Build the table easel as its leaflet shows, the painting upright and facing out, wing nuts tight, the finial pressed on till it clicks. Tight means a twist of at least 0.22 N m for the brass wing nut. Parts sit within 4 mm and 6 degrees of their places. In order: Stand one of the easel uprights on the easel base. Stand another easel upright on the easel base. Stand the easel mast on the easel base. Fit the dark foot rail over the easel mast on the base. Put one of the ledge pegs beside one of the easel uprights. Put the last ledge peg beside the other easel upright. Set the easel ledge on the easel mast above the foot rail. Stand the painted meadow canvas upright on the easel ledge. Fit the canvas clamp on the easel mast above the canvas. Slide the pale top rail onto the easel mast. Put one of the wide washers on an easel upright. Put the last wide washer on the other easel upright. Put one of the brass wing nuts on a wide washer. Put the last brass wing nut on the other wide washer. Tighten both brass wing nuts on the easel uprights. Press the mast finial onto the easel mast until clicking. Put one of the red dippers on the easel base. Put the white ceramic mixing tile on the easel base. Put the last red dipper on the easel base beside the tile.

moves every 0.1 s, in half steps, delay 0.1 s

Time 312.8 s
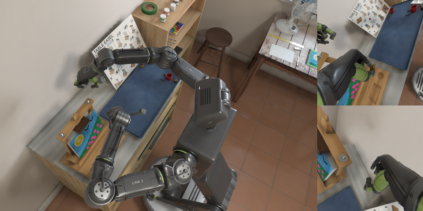C557 R433741425500600500400500492017t517524607i517570608m506544574r490540566l479539560e526712454 L470760389504600497545495411003t515466624i516442626m507455562r490457556l478458551e469710292

R504498501 L439440454499466504500
L437442454499466504500
L435444454501464504500
L434444456501464504500
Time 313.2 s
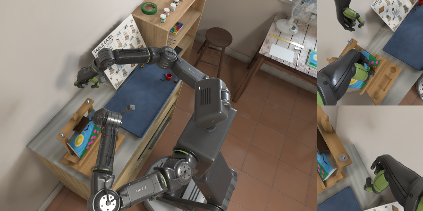C557 R433741425500600500400500492017t517524607i517570608m506544574r490540566l479539560e526712455 L455748377503600498567497426002t515466624i516442626m507455562r490457556l478458551e474709285

L432444457501464504500e514486484
L432446459502464502500
L428444461502464502500
L429446463501466504500
